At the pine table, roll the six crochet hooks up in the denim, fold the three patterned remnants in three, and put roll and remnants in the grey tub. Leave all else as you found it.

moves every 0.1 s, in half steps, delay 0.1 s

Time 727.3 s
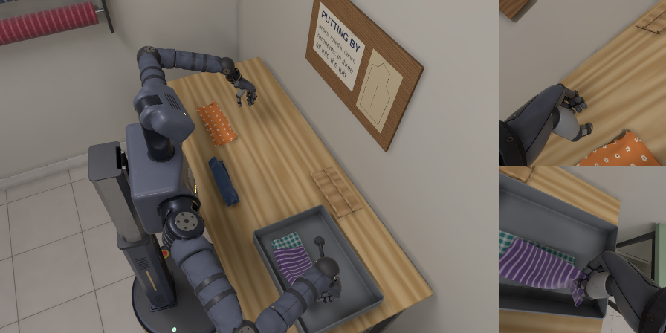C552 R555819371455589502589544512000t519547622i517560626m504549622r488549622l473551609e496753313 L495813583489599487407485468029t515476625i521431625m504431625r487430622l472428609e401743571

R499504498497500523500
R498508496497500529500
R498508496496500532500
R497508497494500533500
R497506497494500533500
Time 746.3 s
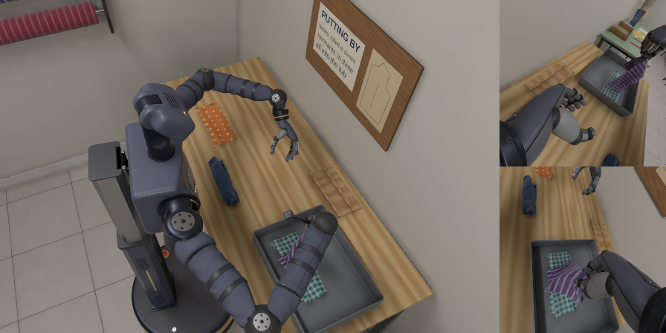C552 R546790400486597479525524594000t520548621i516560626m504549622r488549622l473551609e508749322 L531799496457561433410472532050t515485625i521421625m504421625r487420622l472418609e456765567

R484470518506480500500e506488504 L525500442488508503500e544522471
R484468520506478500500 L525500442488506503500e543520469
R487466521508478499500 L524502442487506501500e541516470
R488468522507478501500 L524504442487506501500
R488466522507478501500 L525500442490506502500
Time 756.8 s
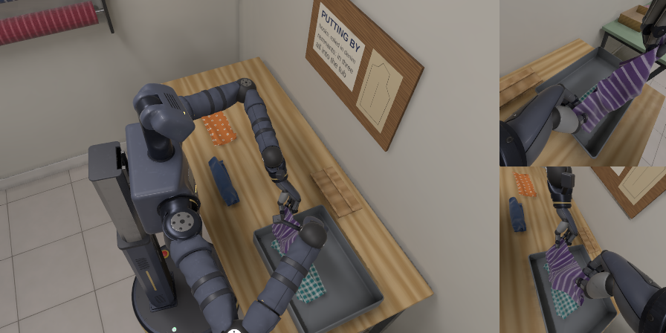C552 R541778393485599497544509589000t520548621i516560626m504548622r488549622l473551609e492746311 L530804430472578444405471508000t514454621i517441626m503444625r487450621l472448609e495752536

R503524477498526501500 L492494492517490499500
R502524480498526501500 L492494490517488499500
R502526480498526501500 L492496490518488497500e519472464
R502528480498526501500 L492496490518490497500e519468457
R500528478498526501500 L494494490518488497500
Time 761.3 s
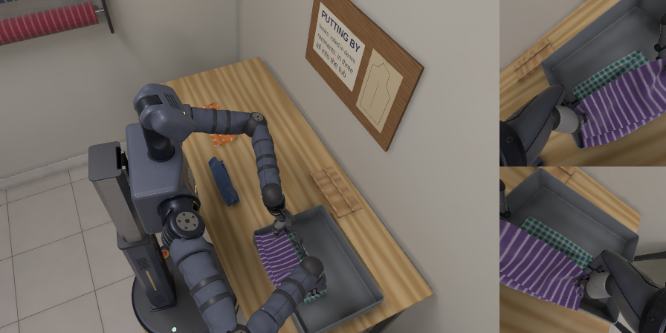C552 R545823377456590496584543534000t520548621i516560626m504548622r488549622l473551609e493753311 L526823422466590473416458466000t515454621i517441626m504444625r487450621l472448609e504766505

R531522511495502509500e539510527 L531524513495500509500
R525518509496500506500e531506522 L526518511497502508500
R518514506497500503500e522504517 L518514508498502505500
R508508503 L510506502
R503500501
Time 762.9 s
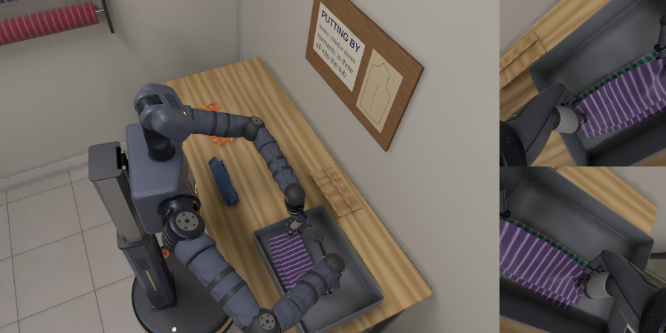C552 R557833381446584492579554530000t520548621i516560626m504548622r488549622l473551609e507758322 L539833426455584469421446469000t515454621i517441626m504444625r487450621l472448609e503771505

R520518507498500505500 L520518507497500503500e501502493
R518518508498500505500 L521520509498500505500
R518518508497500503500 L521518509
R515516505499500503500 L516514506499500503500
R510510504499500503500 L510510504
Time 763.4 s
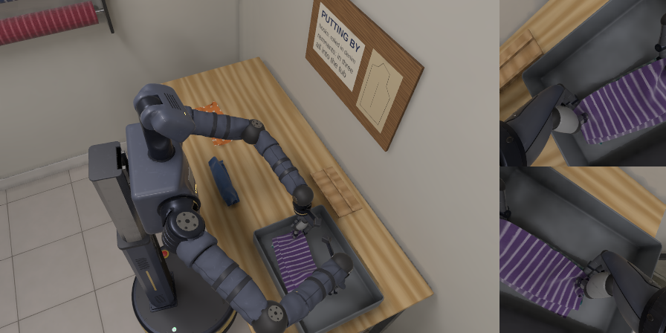C552 R562838383443581491577557529000t520548621i516560626m504548622r488549622l473551609e512762328 L544838428452582468423443470000t515454621i517441626m504444625r487450621l472448609e503773503

R505504502 L504506500498500501500
hold
hold
R500500500 L500498500
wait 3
L499498503
hold
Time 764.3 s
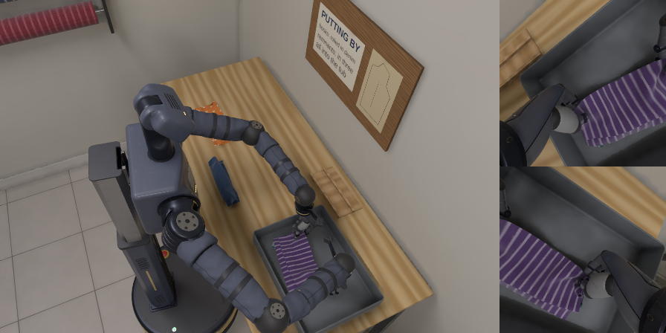C552 R563839383442581490576558529000t520548621i516560626m504548622r488549622l473551609e514763330 L546839428451581468424442471000t515454621i517441626m504444625r487450621l472448609e503773502

hold
L500500500
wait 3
R505500502 L503500501
R510500502
R510498504 L503500501
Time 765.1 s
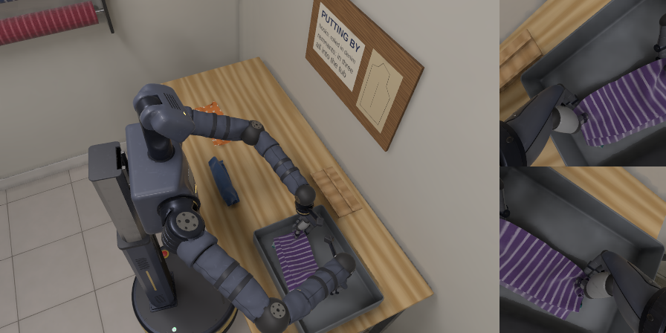C552 R564839383442581490576558529000t520548621i516560626m504548622r488549622l473551609e515763331 L546839429451581468424442471000t515454621i517441626m504444625r487450621l472448609e503773502

R510498504t499523487 L505500502t504475487
R508498503t498515492i504481493m500501500r499503500l499503500 L505498502t503483492i503518493m500506497r500497500l500498500
R505496502t496499500i504489497m500506502r499507500l500505500 L503496503t501499499i503509497m500501499r500493500l499494500
R503494503t494480503i503506499m500515503r500517500l498516501 L505494502t499519503i503492499m500489500r500483501l500487500
R505494502t492475503i501509499m500519503l500516500 L506492504t498523503i501489499m500486500r500487500l500484500
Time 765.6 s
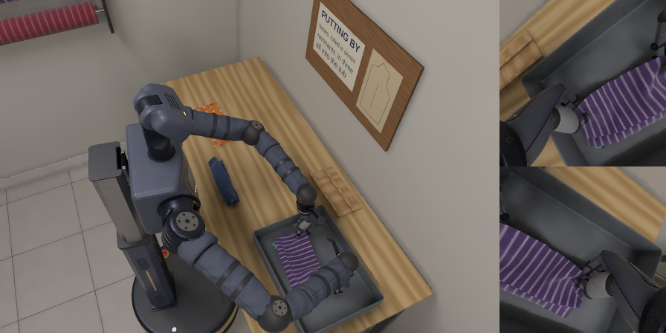C552 R566839384442581490576558529000t521546622i521560626m504552623r487554622l472555609e516763332 L547838429451581468424442471000t516456622i520442626m504443625r487445621l472444609e503773502

R508494503t495477502i501512499r501509499l501510500 L506492504t499521502i501486499m500487500r500491500
R508494503t499491501i500506500r500506500l501507499 L508494503t500508500i500494500m500495500r500494500l500493500
R509496505t500499500i500501500 L510496502t500501500i500499500
R510496504m500501500 L510498504m500501500
R510496504r500501500 L511498506t500499500
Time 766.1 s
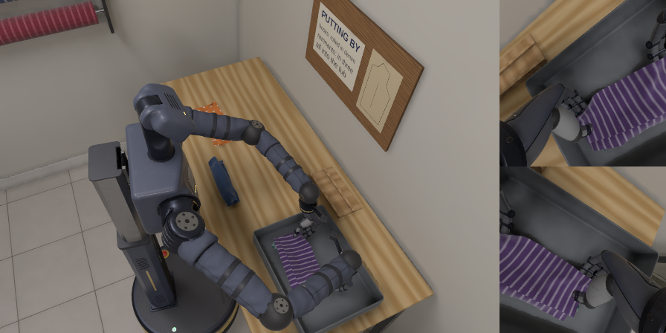C552 R568837385442581490576558529031t515523625i521570625m504569625r488569622l472572609e517763334 L549837430451581468424442471032t515477624i521430625m504430625r487430622l472428609e503772501

R513496505 L513496505
R516496506 L515496505
R516496506 L516496506
R516492506 L518492508
R518488508 L518488508
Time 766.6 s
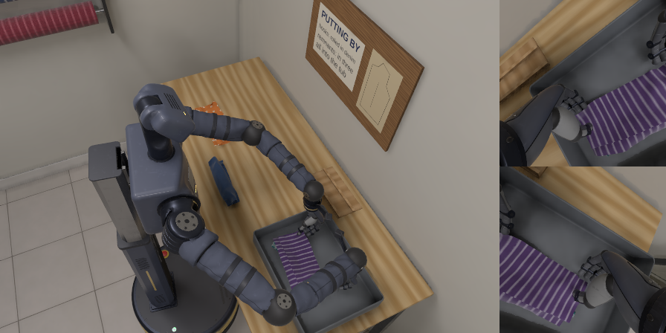C552 R572836386442581490576558529031t515524624i521569625m504569625r488570622l472572609e519763337 L553836431451581468424442471031t515476624i521430625m504430625r487430622l472428609e503771500

R518480508 L516480506
R514470507 L513470505
R510458504 L510458504
R507450501e504474498 L508450503
R503448501 L503448503
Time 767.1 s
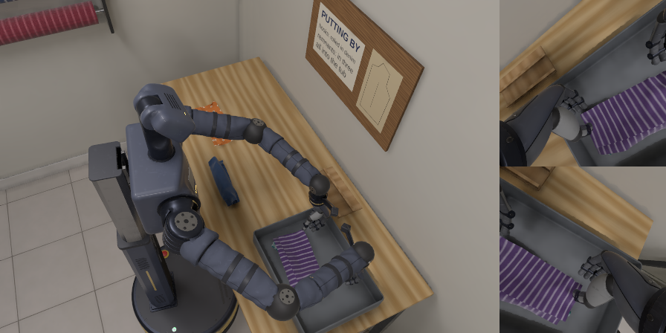C552 R576828388442581490576558529031t515524624i521569625m504569625r488570622l472572609e521761339 L557828433451581468424442471031t515476624i521430625m504430625r487430622l472428609e505768499

R501452502 L501452502
R500472500 L500472500
R500490500
L500500500
hold
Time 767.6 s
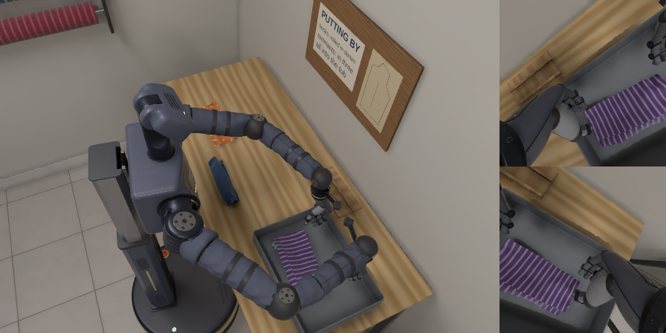C552 R576820388442581490576558529031t515524624i521569625m504569625r488570622l472572609e521757338 L558820433451581468424442471031t515476624i521430625m504430625r487430622l472428609e506763500

R497502499t500504500i500496500m500496500r500495500l500496500 L497500499t500496500i500503500m500504500r500505500l501504500
R488506496502500495500t500505500i500495500m500495500l500495500 L491504495503500497500t500495500i500504500r500506500l501505500
R477512492504502490500t500505500i500495500m500495500r500494500l500495500 L484512492505500491500i500504500m500504500r500506500l500505500e500496511
R467518488505502485500t500504500i500495500m500495500r500494500l500495500 L472518486506502484500t500496500i500504500m500504500r500506500l500505500
R459524485508500482500t500504500i500495500m500495500r500494500l500495500 L467520483508502482500t500496500i500504500m500504500r500506500l500505500
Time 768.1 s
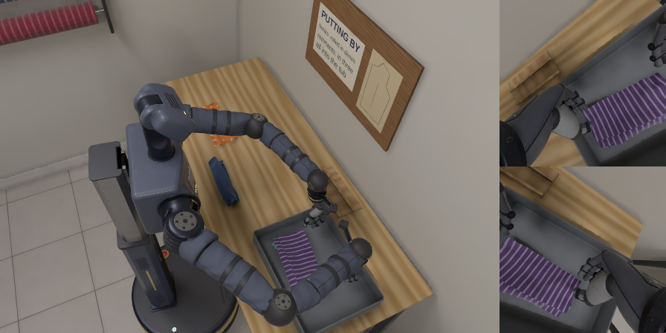C552 R573822387446584492579553530020t515529624i521564625m504564625r488564622l472567609e519757335 L555822432455584470421446470022t515471624i521434625m504435625r487436622l472433609e506763501

R457526485509500479500t500504500i500495500m500495500r500494500l500495500 L464524482507500480500t500496500i500504500m500505500r500506500l500506500
R459526485509500479500t500504500i500495500m500494500r500494500l500495500 L467526483509500479500t500496500i500504500m500505500r500506500l500506500
R462524488507500480500t500504500i500495500m500494500r500494500l500495500 L470526486509500479500t500496500i500504500m500505500r500506500l500506500e494520502
R468524490507500480500t500505500i500495500m500494500r500494500l500495500 L473524487509502479500t500496500i500504500m500505500r500506500l500506500e491532499
R473522492509500479500t500505500i500494500m500494500l501495500 L476524490507502480500t500496500i500504500m500505500l500505500e488540498
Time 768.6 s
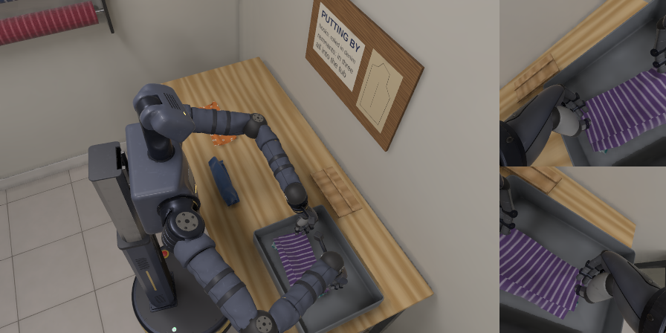C552 R563830383464593498588535533006t515535624i521556626m504555626r488554622l472559609e506758321 L547829428472593477412465467008t515465624i521441625m504442625r487446622l472443610e505766504

R477522492508502482500t500505500i500495500l501495500 L479524491508500482500t500496500i500505500m500505500e489540494
R480522493505502485500t500505500 L484524494507500486500t500495500i500505500m500505500e491532493
R484520494504500490500t500503499i500497499m500499499 L487526495504500490500t500495500i500505500e489532494
R487518495503500492500t501513495i499492497m500497498 L488526496503500492500t500497499i500502499m500501499e488532496
R490518498503500492500t502522491i498488495m500495497 L488526496503500492500t501486495i499508497m500504498e487532495
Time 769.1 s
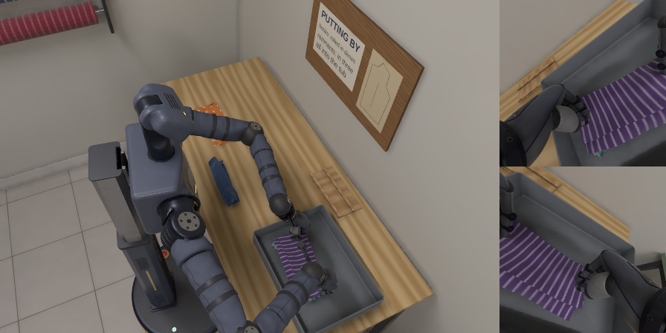C552 R558835382478597503592520534000t515541624i521551626m504550625r488551622l473553609e497758314 L543836426485597482408480466000t515459625i521447626m504449625r487449622l472447610e502776503

R491518499503500492500t502518493i499489496 L490524496501500493500t503475488i499514494m501507497e489528494
R492518497502500495500t502508497i500494497m500498499 L490522498502500495500t503473487i499516494m501508497e488526496
R494518496t501499500i500497499m501500500 L493520499t502483492i499511495m500504498e490524496
R495518498t500499500i499499500 L495518498t501494497i497505498m499502499e490522496
R496514500 L497514499t500504501i496498500m499500500e492516497
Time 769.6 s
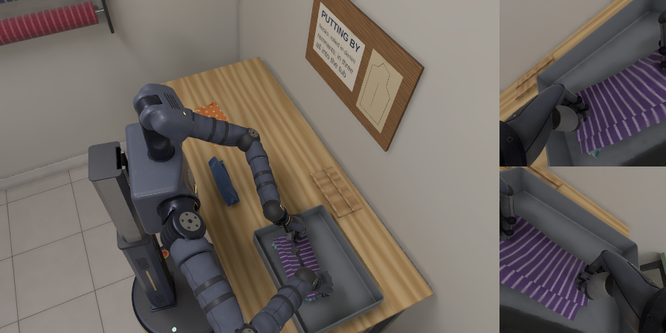C552 R556840381482598505593515534000t514541624i521550625m504549625r488551622l473553609e494758313 L541842425490598484407485466000t515451622i524450625m504451625r487449622l472447609e498783501

R496508500t501503499i500499499 L497508499t500504501
R495504498i500498499 L495504498i499501500
R493500499t501508497i500493498m500496499r500496500l500496500 L493500499m500499500
R492498497t503521491i498486495m500492498 L490498498
R492498497t504531483i497480491m500490495l500497500 L490500498t500502500i500501499
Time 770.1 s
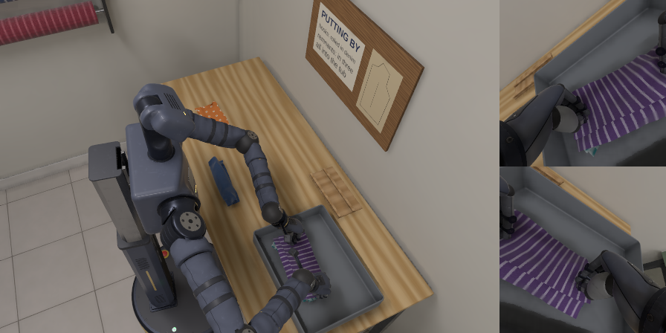C552 R555842381482598505593515534000t515542623i522550626m504549625r487549622l473551609e494759313 L540843425490598484407485466000t514454622i522447626m503450625r487449622l472447609e497786501

R490500498t505532483i497480490m501491495 L490500496
R488500496t506530484 L490498496
R487500495 L488498496t501497499i500504499m500502500r500504500l500504500
R487498495 L488498496t503484493i499511496m501505498
R488498498 L488498496t505473486i498517492m501508496
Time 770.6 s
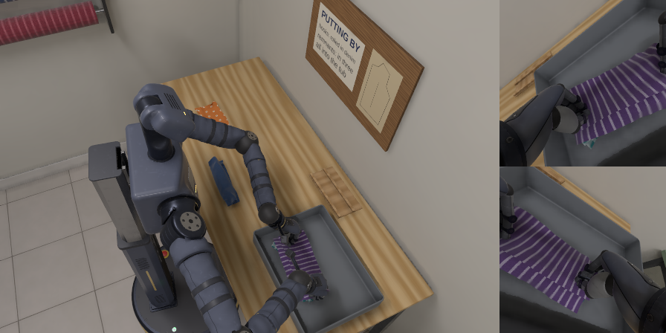C552 R552842379482598505593515534000t516546622i522551626m507548625r488547622l473549609e492758312 L537843424489598484407485466000t514454621i522448625m503451625r487451622l472449610e497786501

R491498499 L490498498t505474486i497517492r500501499
Li499518491m502508495
Lt507475486
R500500500 L500500500m502509495
hold
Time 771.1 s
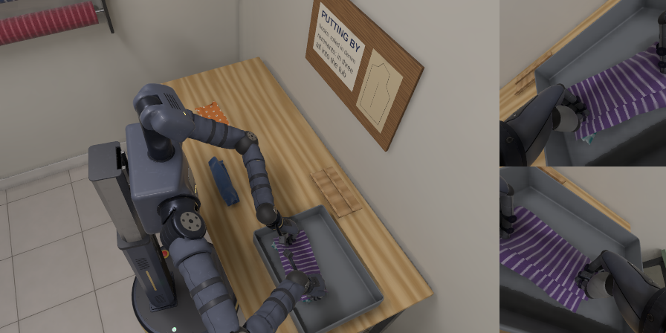C552 R550842379482598505593515534000t516546622i522551626m508548625r488547622l473549609e491757311 L535843423490598484407485466000t514450621i521448625m504450625r487453621l472451609e497787501

hold
R503500501 L500498500
R508500503
R513500505 L500496500
R513500505 L500494500
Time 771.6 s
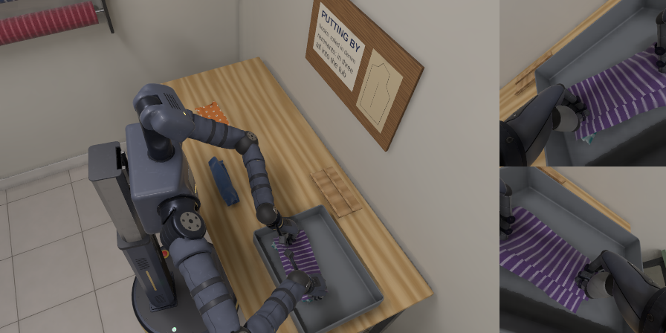C552 R551842380482598505593515534000t516546622i522551626m508548625r488547622l473549609e491757311 L535843423489598484407485466000t513449620i521448625m502450625r487453621l472451609e497787501

R513500505 L500494500
R513500505 L501494502
R510500504 L503492501t505483491i499514494m502507496r500496500l500496500
R510500502 L503492501t503491496i500509497m502505498
R508500503 L500492500t502500499i499504499m501502499
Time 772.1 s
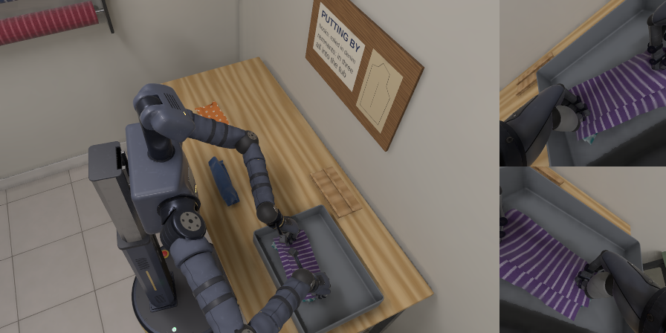C552 R555842381482598505593515534000t516546622i522551626m508548625r488547622l473549609e494759313 L536841423490598484407485466000t514450621i523449625m503450625r487451621l472449609e497786501

R506500504 L501492502t500506501i498500500m500501500
R505496502 L505492502
R503492501 L508490503t500504501i500501500
R502488499 L510490504m500499500
R503484501t504527485 L513490505t500503501i501500500
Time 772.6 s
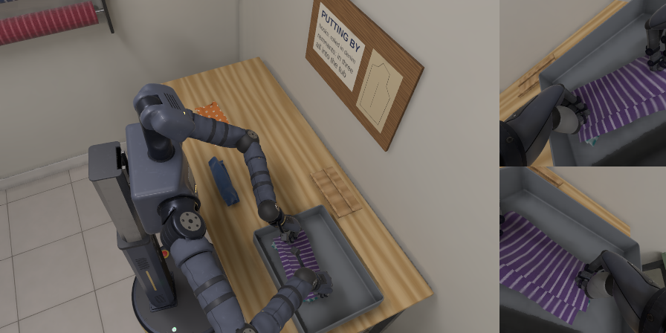C552 R556841381482598505593515534000t516546622i522551626m508548625r488547622l473549609e494759313 L537838424489598484407485466000t514454621i523448626m503451625r487449621l472447610e498785501

R503484501t502517491i498488495m497497497r499505500l499505501 L518490506t500507502i500497501m500495501r500496501l500496500
R505488502t500497499i499505500m497508500r500510500l498511501 L518492508t500516502i501488502m499489501r500488501l500490500
R508490503499500503500t499482502i500514500m498515500r499522502l499516500 L519492509499500503500t499520501i501486501m500485500r500484501l501489500e507484506
R511492506497502508500t500479503i499515500m499514501r500516500l500512500 L521492509496502506500t500514501i500488499m501487500r500489499l500489500e505486507
R516492506497502508500m499512501r501508499l501507499 L524494510497502508500i498494499r500494499l500492500e502492506
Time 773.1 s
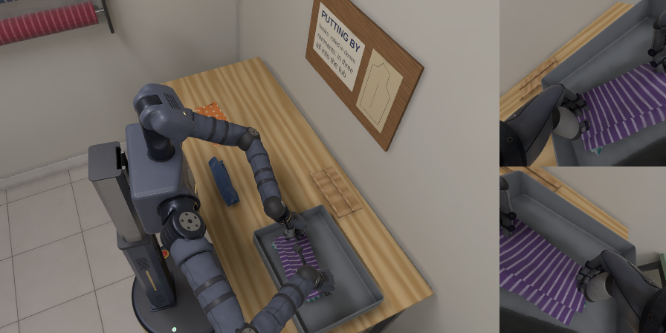C552 R558837382481598505593517534007t515537623i522560626m505559625r487563623l471562610e495758313 L542836425488598484408483466019t514471623i524436627m503438625r487436622l473437610e499783502

R520492507497500508500i499505500m500506500r501502499l501506499 L525496513497500508500i498498499e503494503
R522492506497500508500t500498500i499501499 L528494514497500508500
R524492510497502508500r500501500e527498519 L528494514497502508500t501499500
R526494511497502508500 L530496515497502508500
R529494512497500508500 L530496515497502508500t501499501
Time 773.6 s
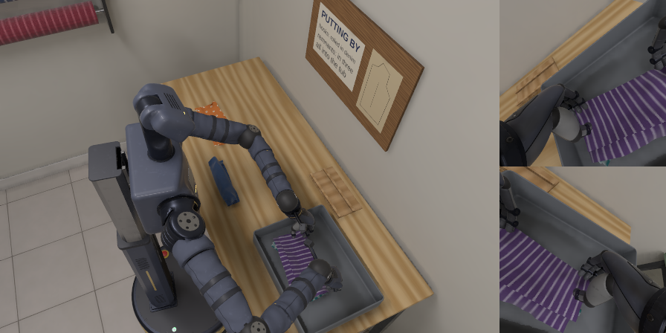C552 R563835384473596502591525532026t515526624i521567625m504567625r488568622l472570609e501759317 L549835429480596481409475468027t514475624i522432626m504432626r487432621l472430610e500780503

R525496509499500507500 L525498513498500505500e506486500
R518496506 L519498509499500503500i499500499e507482501
R508498503 L509498505
R503498501498500501500 L501498502
hold
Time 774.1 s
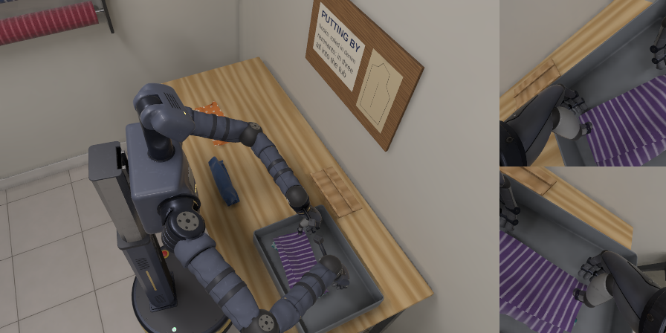C552 R568835385469595501590530532026t515526624i521567625m504567625r488568622l472570609e506759322 L553834431476595480410471469027t515474625i521432625m504432626r487432621l472430610e501777503

hold
hold
L500500500
L503504501499500503500
L505510502500502504500
L506518504500502504500
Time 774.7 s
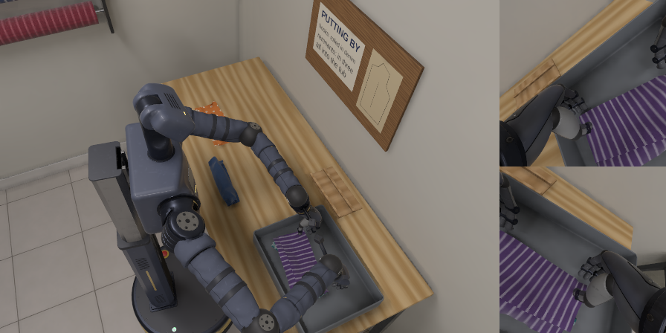C552 R568835385469595500590530532026t515526624i521567625m504567625r488568622l472570609e507759322 L554835431476595480410470469027t515474625i521432625m504432626r487432621l472430610e501777503

L509524505500502504500
L507526506500502504500
R500500500 L503524503500502504500
L501520502
L500516500
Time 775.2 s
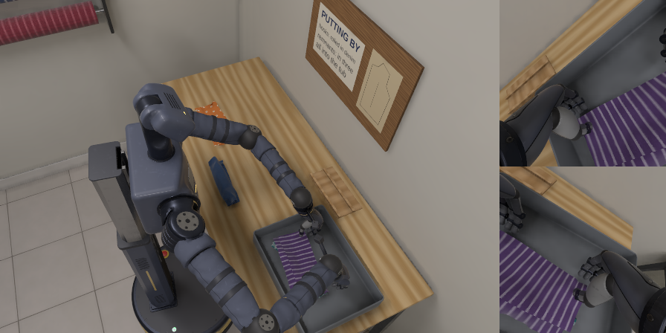C552 R568835385469595500590530532026t515526624i521567625m504567625r488568622l472570609e507759322 L555841433471594480411466471027t515474625i521432625m504432626r487432621l472430610e500779501

L499512498
L495506498
L493502499
L494500500
L496500500
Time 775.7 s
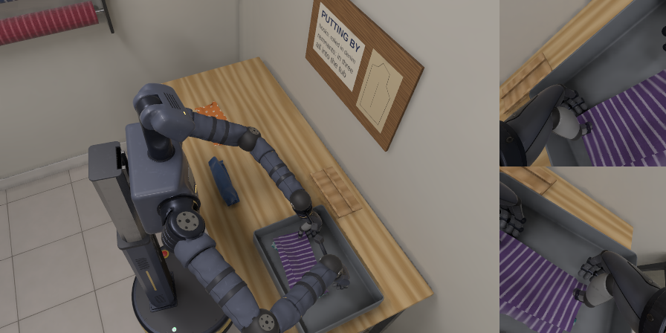C552 R568835385469595500590530532026t515526624i521567625m504567625r488568622l472570609e507760322 L555843432471594480411466471027t515474625i521432625m504432626r487432621l472430610e499781501

L497500499
hold
hold
Lt500497499m500502499r500502500l500502500
Lt501491498i500503499m500503499
L500498500t500498500i501500500m500501500
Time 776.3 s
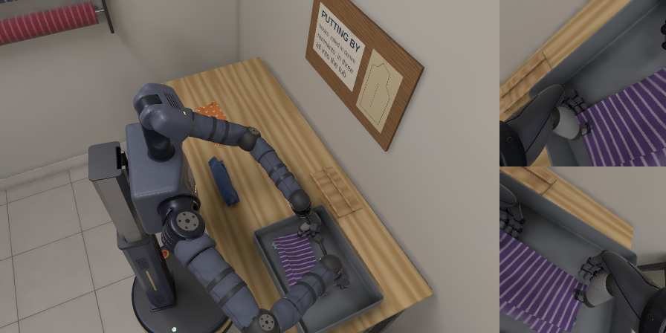C552 R568835385469595500590530532026t515526624i521567625m504567625r488568622l472570609e507760322 L554844432471594480411466471024t515472624i521432625m504433625r487433621l472431610e499781501

Lt500493498i500503499m500502499
Lt501487496i500507499m500504499
Lt500501500i500499500m500500501
Lt500498500i500501500m500501500r500504500l500504500
Lt499507503i500499501m500501500r500503500l500503500
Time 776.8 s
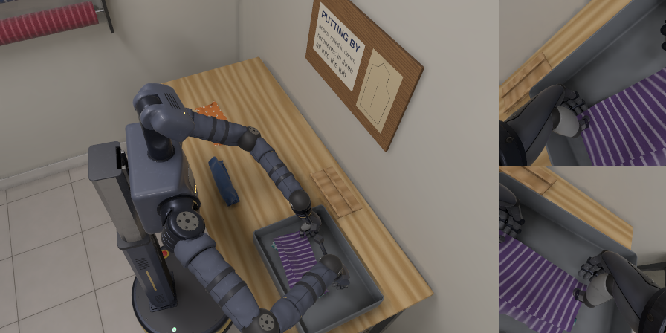C552 R568835385469595500590530532026t515526624i521567625m504567625r488568622l472570609e507760322 L554843432471594480411466471014t516464622i521436624m504436625r487435621l472433610e499781501

Lt500499500r500504500l500504500
Lt501488496i500507498m500505499r500504500l500504500
Lt500501500i500499500m500499500r500502500l500502500
Lt500496500i500502500m500501500r500502500l500502500
L500498500t499507503i500498502m500501501r500499500l500499500
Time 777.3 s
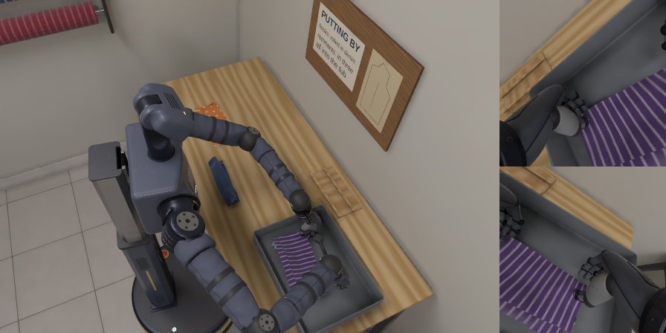C552 R568835385469595500590530532026t515526624i521567625m504567625r488568622l472570609e507760322 L554843432471594480411466471009t515462622i521438624m504438624r487440621l472438610e499781501

Li500502501
Lt500497500i500502500m500501500r500503500l500503500
Lt500502501i500502500r501500500l501500500
Lt500499500m500501500r500505500l501505500
L500498500t501495498i500504499m500503500r500505500
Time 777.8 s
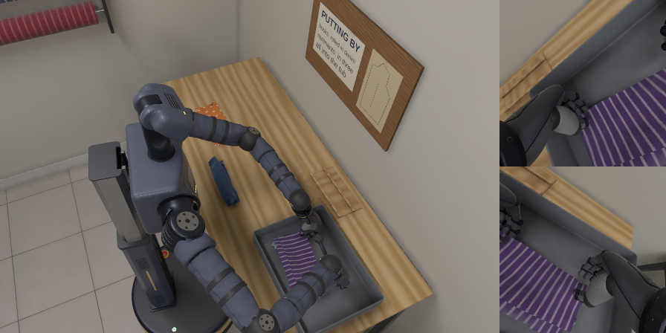C552 R568835385469595500590530532026t515526624i521567625m504567625r488568622l472570609e507760322 L554843432471594480411466471008t515463624i521440625m504440625r488441621l473439610e499781501

Lt500496500i500505500m500504500l500506500
L500498500m500505500r500505500l500506500
Li500504500m500504500r500505500l500506500
Lt500497500i500505500m500505500r500505500l500506499
Lt500496500i500505500m500505500r500504500
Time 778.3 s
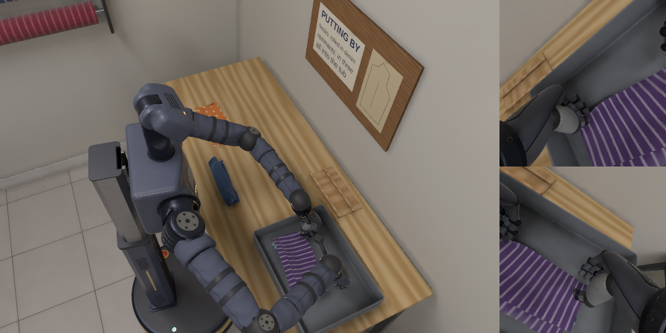C552 R568835385469595500590530532026t515526624i521567625m504567625r488568622l472570609e507760322 L554843432471594480411466471000t515460624i521446625m504446625r487449622l472448610e500781501

Lt500495500i500506499m500505500r500503500
Lt500494500i500506498m500505500
Lt500494499i499504499m500502499
Lt502483493i498511496m501505497
Lt503468486i497519492m501511495
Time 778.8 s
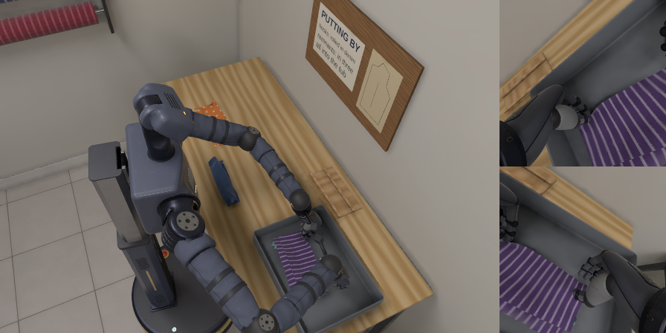C552 R568835385469595500590530532026t515526624i521567625m504567625r488568622l472570609e507760322 L554843432471594480411466471000t515459626i521448626m504449626r487453622l472451609e500781501

Lt505461480i497523488m501513493
Li497522489m501512494r501504498
hold
L498498501
hold
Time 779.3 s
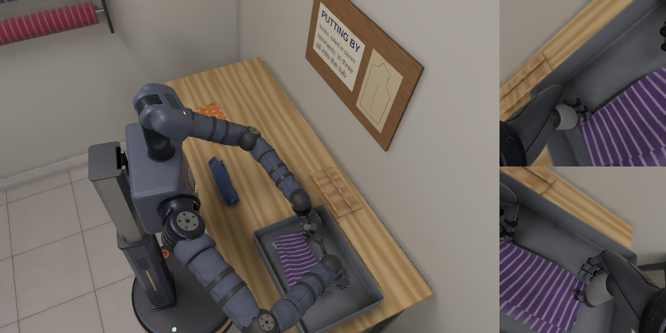C552 R568835385469595500590530532026t515526624i521567625m504567625r488568622l472570609e507760322 L554843432471594480411466471000t514455624i522451625m507450627r488457620l472451609e500781501

hold
hold
L500496500
L500492500
L498488501
L496486500
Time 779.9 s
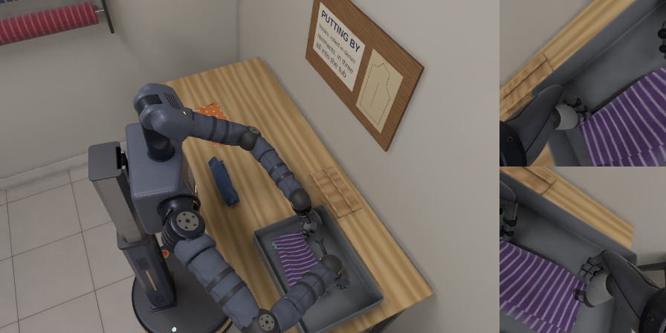C552 R568835385469595500590530532026t515526624i521567625m504567625r488568622l472570609e507760322 L554841432471594480411466471000t514455624i522451625m508449627r488457620l472451609e500780501

L496484500
L495480498499500498500
L495478498501500497500e506486508
L493478499501500497500
L490476498500500496500
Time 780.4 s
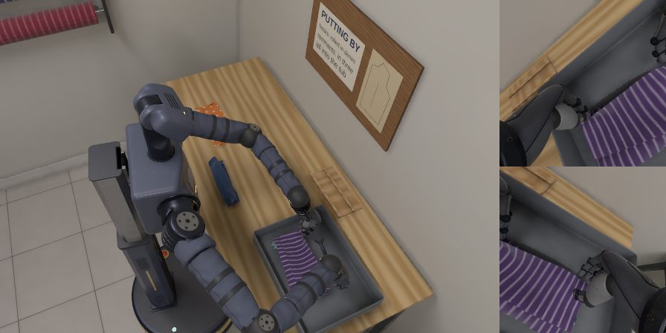C552 R568835385469595500590530532026t515526624i521567625m504567625r488568622l472570609e507760322 L553836431472594480410467471000t514455624i522451625m508449627r488457620l472451609e500778503

L490476498502500495500
L492480497
L492486497
L495492498
hold
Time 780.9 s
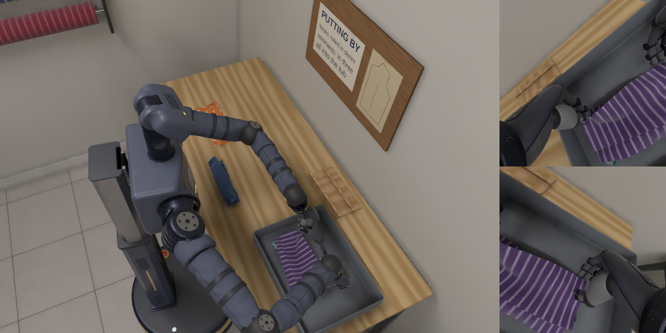C552 R568835385469595500590530532026t515526624i521567625m504567625r488568622l472570609e507760322 L551831431475595481409470470000t513454624i522451625m508446629r488457620l472451609e501776504

hold
hold
hold
hold
hold
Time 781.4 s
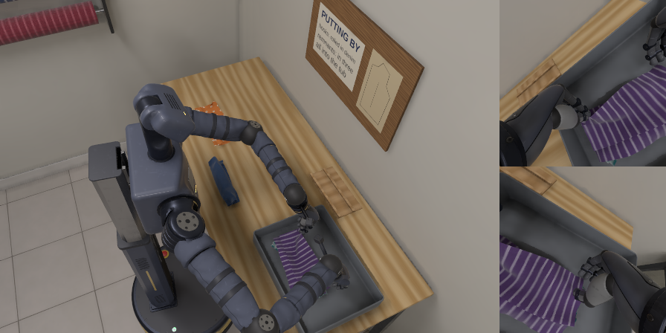C552 R568835385469595500590530532026t515526624i521567625m504567625r488568622l472570609e507760322 L551831431475595481409470470000t513454624i522451625m508446629r488457620l472451609e501776504

R506500504499500503500t500497500i500504500m500504500r500503500l500503500 L500498500499500498500
R512502508498500505500t500496500r500504500l500504500 L498494501
R520504511495500509500 L496490502499500498500
R525508513492500512500 L496486500498500496500
R521510515492498512500 L494484500498498496500
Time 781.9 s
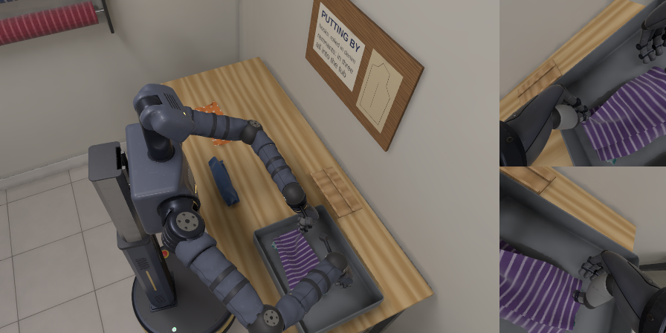C552 R571835387464593498589535531033t515523624i521571625m504571625r488572622l472574609e510761325 L550830431476595481409471471000t513454624i522451625m508446629r488457620l472451609e501776505

R516512513494498511500 L494484500497498497500
R511512511495500509500 L493482499497500497500
R508514510 L493482499498500496500
R506520508498500501500 L491482499498500496500
R503524507 L490484498498498496500
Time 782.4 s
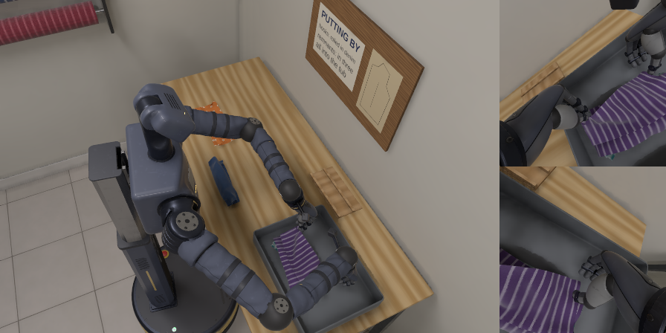C552 R575839390457590494585543529034t515522624i521571625m504571625r488572622l472574609e517763334 L549825431480596478408474470000t513454624i522451625m508447629r488457620l472451609e501775507

R500520506 L493486499498498496500
R501514502 L496488500
R500508500
L497498499
hold
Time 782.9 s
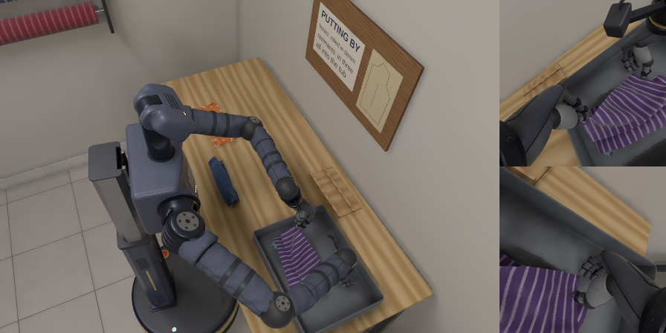C552 R575843391456590493585544529034t515522624i521571625m504571625r488572622l472574609e518765336 L547822430482596477408475470000t513454624i522451625m508447629r488457620l472451609e501775508

hold
hold
hold
R499496503502496495500t500505500i500497500m500496500r500495500l500495500
R495492504506490489500i500496500m500495500
R492488506508486484500i500496500
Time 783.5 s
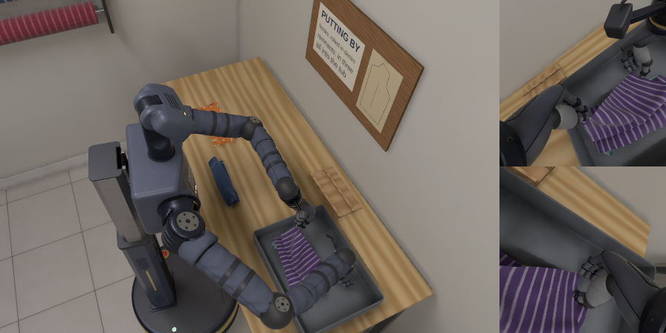C552 R575843391459591493586541532030t515525624i521570625m504569625r488569622l472571609e517765335 L547822430482596477408475470000t513454624i522451625m508447629r488457620l472451609e501775508

R490488506510484478500t500506499
R487492505512482476500t500501500e473490466
R485496506512480476500t500499500
R483500507512480476500 L501500502
R482506508512482476500
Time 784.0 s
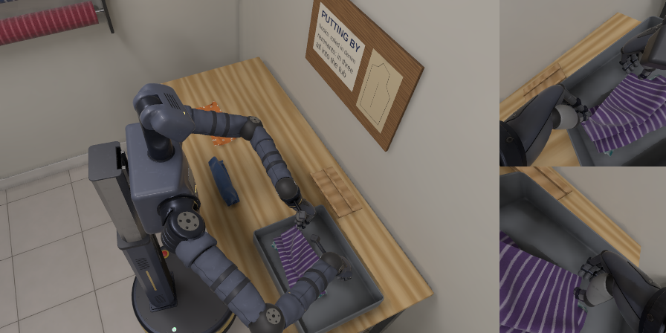C552 R573841393480598497585519549023t515528624i521567625m504566625r488567622l472569609e511763327 L547822430482596477408475470000t513454624i522451625m508447629r488457620l472451609e501774508

R481510506512482476500
R481514506510482478500
R486514504507488486500
R494514502
R500514500
